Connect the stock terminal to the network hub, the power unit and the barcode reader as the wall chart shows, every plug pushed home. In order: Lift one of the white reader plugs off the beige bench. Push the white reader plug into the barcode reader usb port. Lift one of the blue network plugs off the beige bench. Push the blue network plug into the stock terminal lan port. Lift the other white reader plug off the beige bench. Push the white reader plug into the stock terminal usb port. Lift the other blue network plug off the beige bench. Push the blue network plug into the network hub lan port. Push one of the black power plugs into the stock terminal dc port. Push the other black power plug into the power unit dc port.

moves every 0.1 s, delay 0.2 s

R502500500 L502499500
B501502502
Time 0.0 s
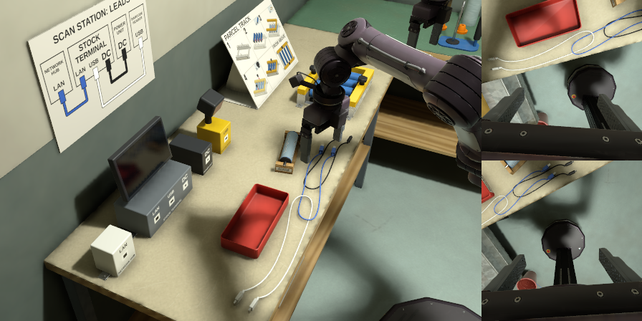C539 R621645542500600500572500569110e699584547 L552678478500600500572500569110e591599413

B504509506
B509518511
B513527517
B516535523
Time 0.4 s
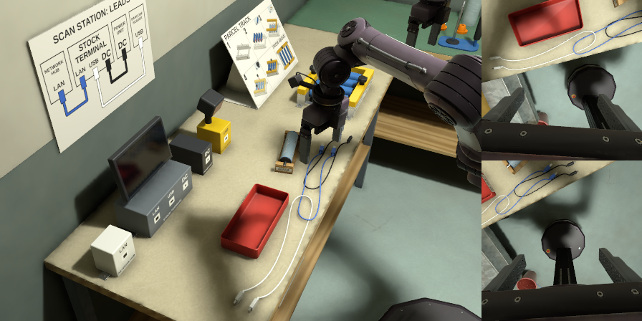C539 R619645540500600500571501570110e696584546 L550677476500600500571500570110e590599412

B519542527
B522548530
B523552533
B524554535
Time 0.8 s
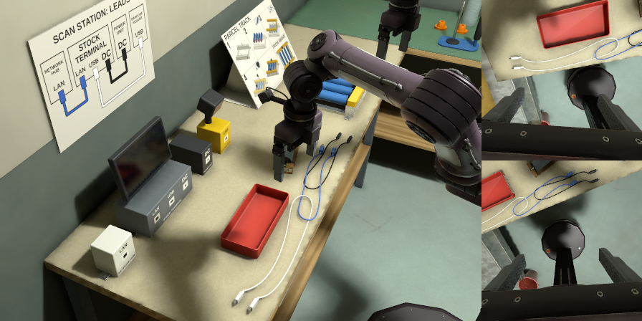C539 R596646529500600500566500575110e676584541 L532678460500600500566500575110e578599401

B525555536
B525556536
B524555535
L502499500 B523552534
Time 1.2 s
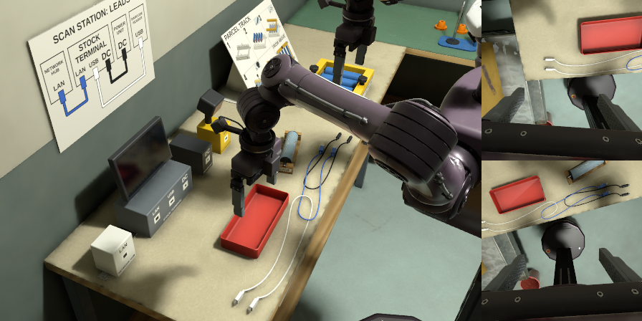C539 R565645509500600500557500582110e644584531 L509678434500600500557500582110e562599380

B522547531
B519541527
B516535522
B512527517
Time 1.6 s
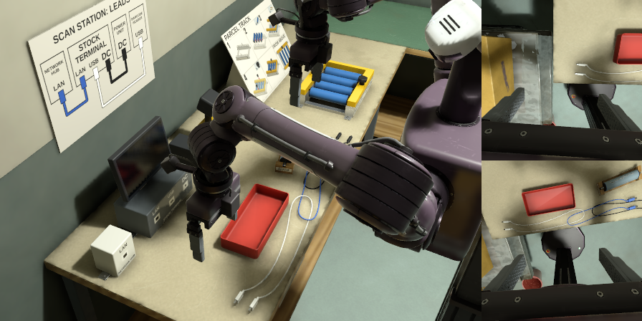C539 R538645488500600500549500587110e615584517 L491678407501600500548499587110e549599359

B509518512
B505509507
hold
hold
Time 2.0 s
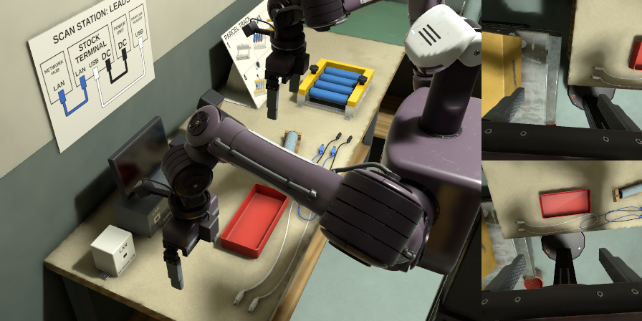C539 R527645477500600500544500590110e600584509 L483678394500600500544500590110e543599347

hold
hold
hold
hold
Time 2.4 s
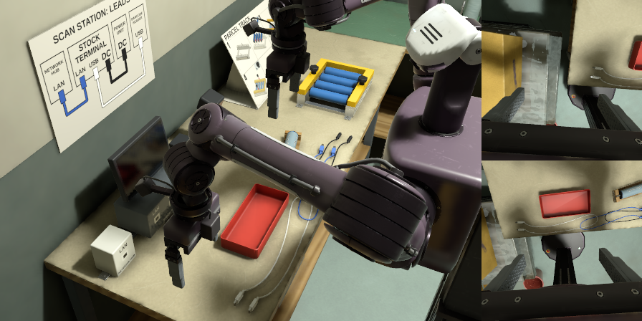C539 R528645478500600500544500590110e599584509 L484677395500600500544500590110e542599347

hold
R503499502
hold
hold
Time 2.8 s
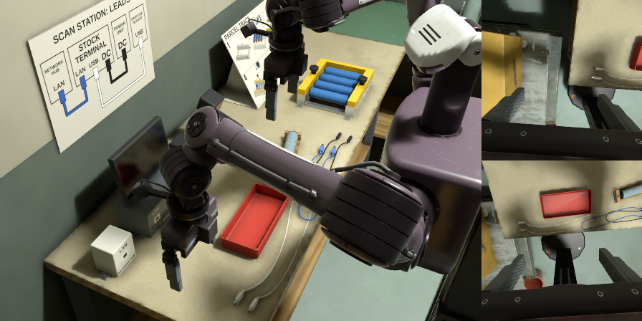C539 R527645477500600500544500590110e598584508 L483678394500600500544500590110e542599346

hold
L501500498
L501500497501500500500
L501499495502499500500
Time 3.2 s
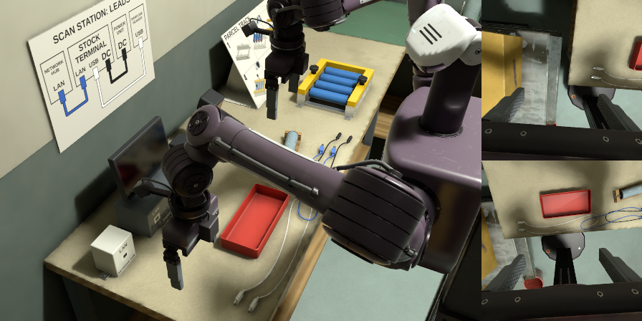C539 R527645477500600500544500590110e598584508 L483678394500600500544500590110e542599346

L501499493503499501500
L502500492503499501500
L502501490504499500500
L502502489505499500500e507508488
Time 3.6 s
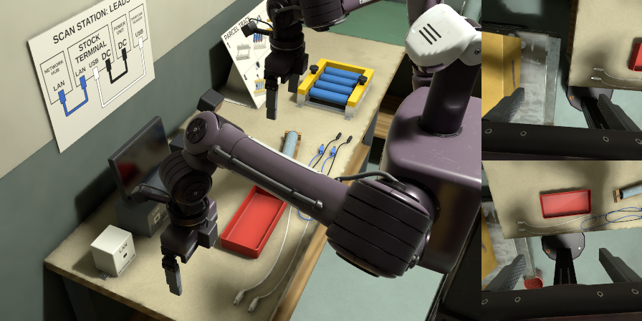C539 R527645477500600500544500590110e598584508 L483678392500600504543497590110e543601343

L502504489505499501500e508510486
L503505490506499501500e507514484
L503507490507500500500
L504509492508501500500
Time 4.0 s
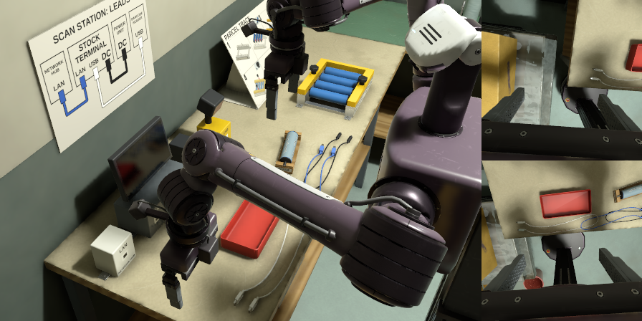C539 R527645477500600500544500590110e598584508 L483680387499599511542490590110e547605337

L505511495509501500500
L505513498509502500500
L506514502509504500500e501527484
L507515506510505500500e498531485
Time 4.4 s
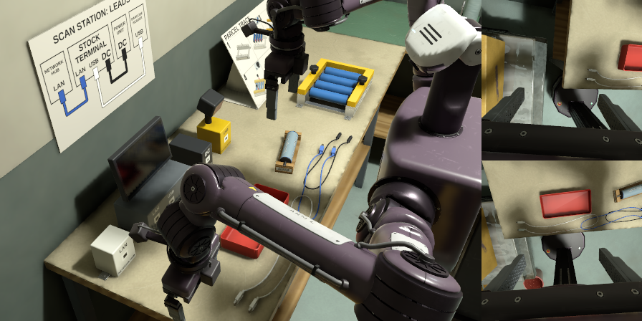C539 R527645477500600500544500590110e598584508 L484685383499597525543478587110e550614329

L507516511510507500500e496532486
L507517516510508500500e493532489
L508517522510510501500e490533492
L509516527510511501500e488533494
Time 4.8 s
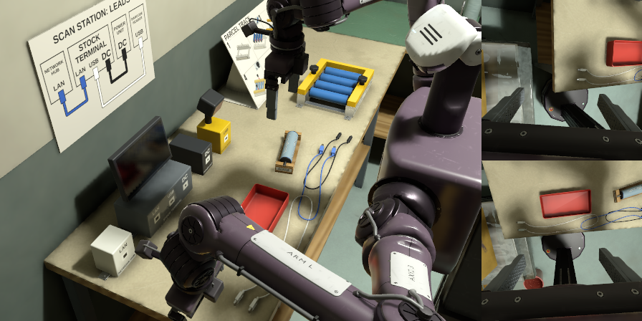C539 R527645477500600500544500590110e598584508 L486692387503592539551465579110e551627322

L510514530510513501500e484532498
L511512534509515502500e480531501
L512510537508516503500e478527503
L513509538507517504500e475524508
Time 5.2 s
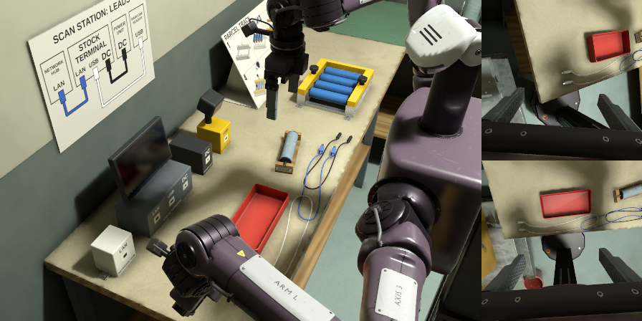C539 R527645477500600500544500590110e598584508 L490699399510585552565455561110e546641319

L515507539506518504500e474519511
L516504538505519505500
L517504535504519506500e473511515
Re497499501 L517503533502519507500e472504517
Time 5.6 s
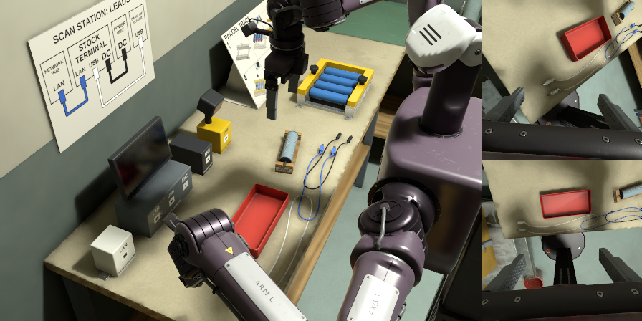C539 R527645477500600500544500590110e598584508 L495703416520580556581454537110e535651323

L517503530501520508500e473498518
L518502529499522510500e471493523
L517502524498521510500e474488523
L514503517497519509500e478486521
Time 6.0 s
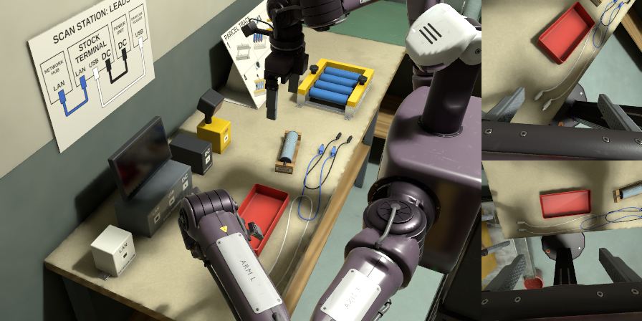C539 R527645477500600500544500590110e598584509 L502705430528581551592462509110e524654329

L511503511496517510500e482485521
L509504507495516510500e484482520
L506504503494515510500e487477520
L503503500493514510500e490474518
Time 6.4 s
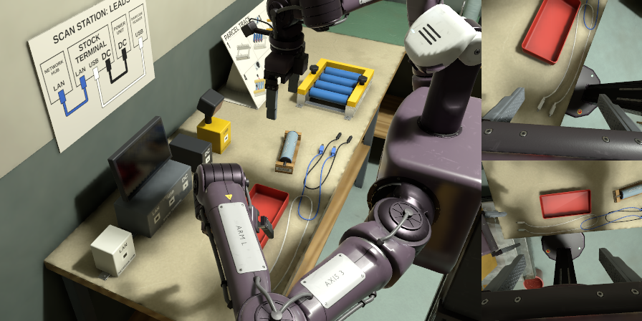C539 R527645477500600500544500590110e598584508 L507707436528588538596477484110e514648339

L500503497493513510500e493475518
L498502495493512510500e495476516
L496501493493510509500e498476514
L495501491493508509500e500477513
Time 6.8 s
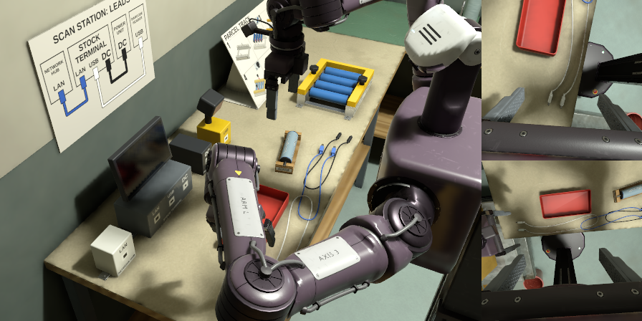C539 R527645477500600500544500590110e598584508 L507708436521595524593488465110e510637346

L494500490493507508500e501479512
L493499490493507507500e501481511
L493498490494505507500e503482510
L493497490495504506500e504484508
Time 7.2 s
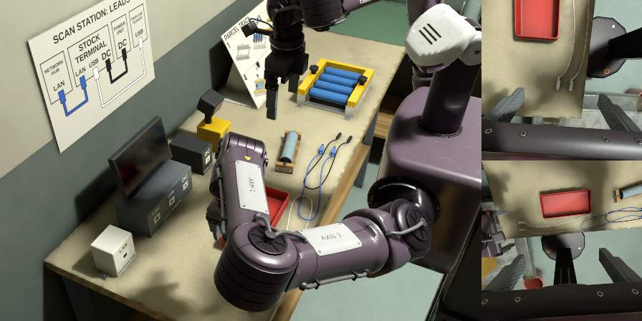C539 R527645477500600500544500590110e598584508 L504709432511599511589495454110e510627352

L494497491495504505500e504485507
L495498493496503504500e503488507
L497498495497502503500e502491505
L498498496498501503500e501495504
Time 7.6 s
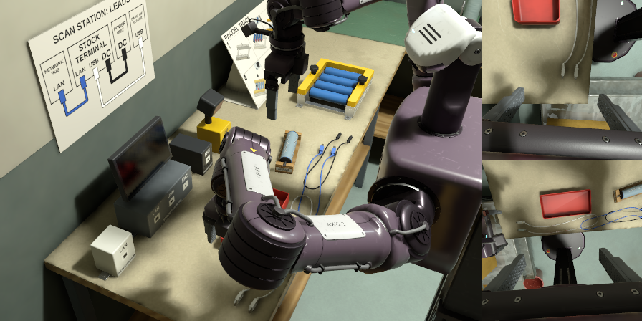C539 R527645477500600500544500590110e598584508 L501708427503600503586499449110e512620354

Le500498503
L501499499
hold
hold
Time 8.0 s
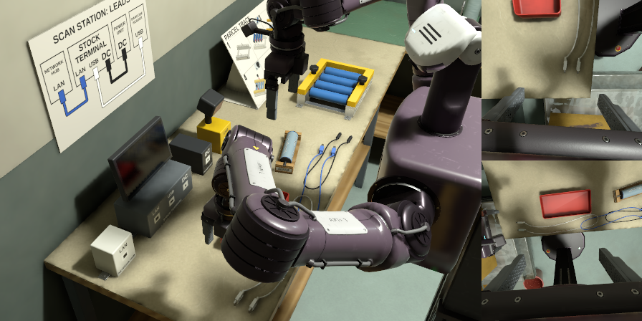C539 R527645477500600500544500590110e598584508 L500708426500600500585500448110e513618355

hold
hold
L502499501
L503499501
L503499501
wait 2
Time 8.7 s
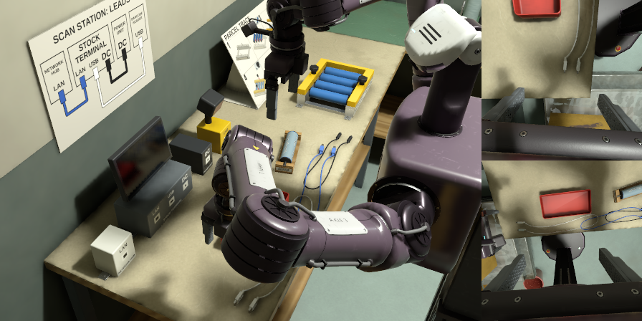C539 R527645477500600500544500590110e598584508 L500708426500600501585500448110e513618355

L502511500499500500460
L502525499499500500460
L502536498500499500460
L503543498e485523505
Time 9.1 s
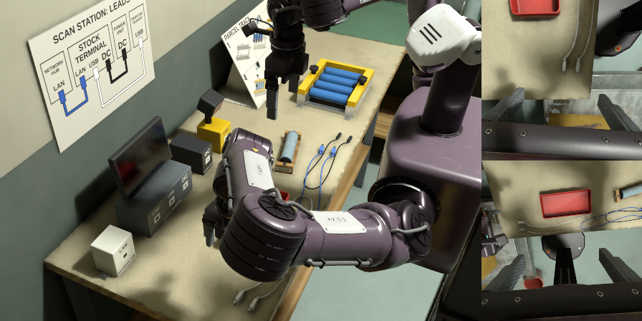C539 R527645477500600500544500590110e598584508 L500711426500600500585500448110e512618356

L503546498e483532505
L503545498500499501460e484537503
L503538498500499501460e488533502
L503529498500500500460
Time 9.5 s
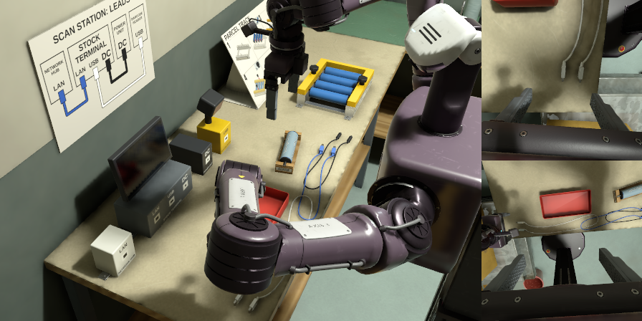C539 R527645477500600500544500590110e598584508 L501731425501600499586499449080e506628358

L502515499500500500466
hold
hold
hold
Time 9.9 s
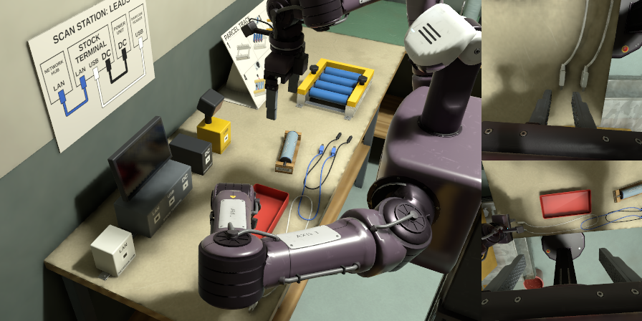C539 R527645477500600500544500590110e598584508 L501742424500600499586499449024e502638359

hold
L501510501e497510502
L501521501500500501500e495520502
L501523501e495522502
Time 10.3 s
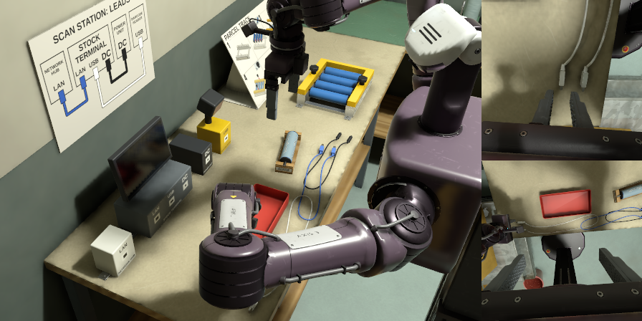C539 R527645477500600500544500590110e598584508 L501742424500600499586500449025e502638359

L501518501e497519499
L501510500
hold
hold
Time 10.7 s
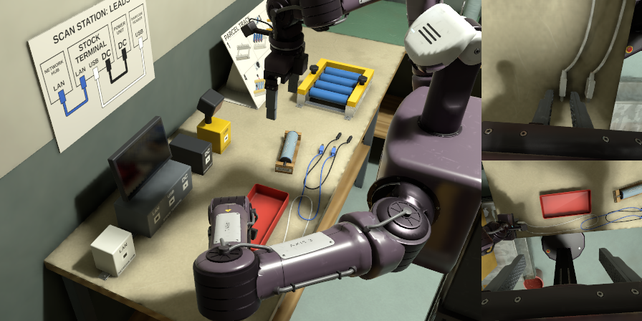C539 R527645477500600500544500590110e598584508 L501752424500600499586500449025e500648360

L502499501501500500475
hold
hold
hold
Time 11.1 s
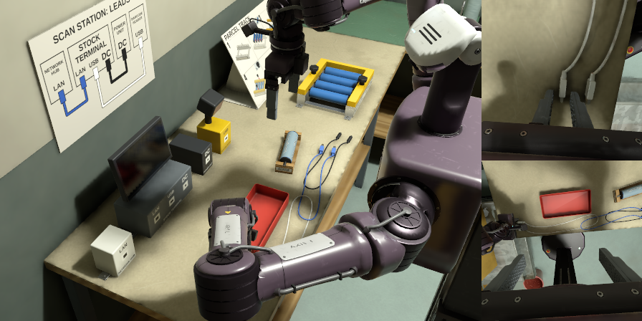C539 R527645477500600500544500590110e598584508 L501752424500600500586500449025e501648359

hold
hold
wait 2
R502500500500500500460 L501487500500501500500
R502502501499500500460 L501472500
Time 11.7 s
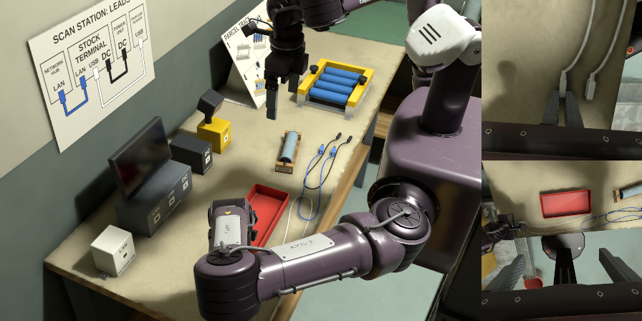C539 R527645477500600500544500590110e598584508 L501752424500600500586500449008e501648359

R501510503495499502460 L501461501500502501500
R500520504491497505500 L502455504501503501500
R500527507487496507500e491535566 L504459510502506501500e505483497
R500531507484496508460e483554573 L505466516503509502500e502483502
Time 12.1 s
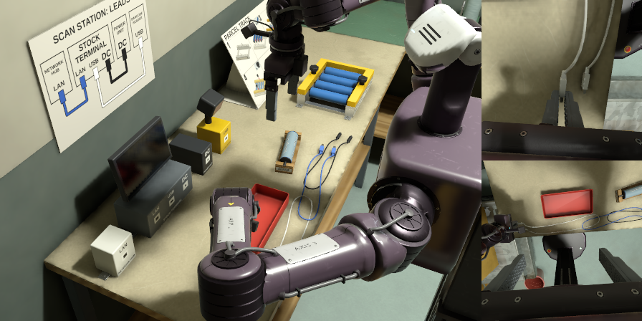C539 R527647477499600497544503590110e597585513 L501741424499600501585501447008e503644356

R498535508482496509460e484569571 L505470522504511503500e501480507
R497540509480495510460e502573563 L508475532506516504500e499479514
R498545509478494511473 L511478541509522505500e497483518
R500546509477494512500 L513481546510524506500
